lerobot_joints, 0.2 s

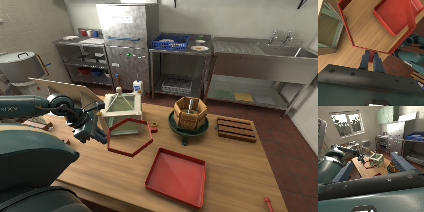R joints 47 35 24 129 -64 89 0, 310 -199 611, 27 96 -7, 96 -27 4, 110. L joints 65 110 -89 126 -82 47 -37, 296 407 210, 28 -28 -92, -71 -70 0, 14. Torso joints 469. Base. Head 30 38. Camera 104 43 650, 68 39 -61, 50 -87 0
{"right_j1.pos": 46.6, "right_j2.pos": 34.9, "right_j3.pos": 24.4, "right_j4.pos": 128.7, "right_j5.pos": -64.3, "right_j6.pos": 89.1, "right_j7.pos": -0.2, "right_grip.pos": 100, "left_j1.pos": 64.6, "left_j2.pos": 110.4, "left_j3.pos": -88.8, "left_j4.pos": 125.9, "left_j5.pos": -81.7, "left_j6.pos": 46.8, "left_j7.pos": -36.8, "left_grip.pos": 12, "t1.pos": 468.9, "forward.pos": 0.0, "left.pos": 0.0, "turn_left.pos": 0.0, "pan.pos": 30.0, "tilt.pos": 37.9}

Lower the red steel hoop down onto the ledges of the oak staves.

{"right_j1.pos": 47.0, "right_j2.pos": 35.1, "right_j3.pos": 24.1, "right_j4.pos": 128.4, "right_j5.pos": -64.2, "right_j6.pos": 89.1, "right_j7.pos": 0.0, "right_grip.pos": 100, "left_j1.pos": 66.4, "left_j2.pos": 106.7, "left_j3.pos": -81.8, "left_j4.pos": 132.4, "left_j5.pos": -89.1, "left_j6.pos": 50.8, "left_j7.pos": -12.8, "left_grip.pos": 0, "t1.pos": 466.9, "forward.pos": 0.0, "left.pos": 0.1, "turn_left.pos": 0.0, "pan.pos": 29.9, "tilt.pos": 37.9}
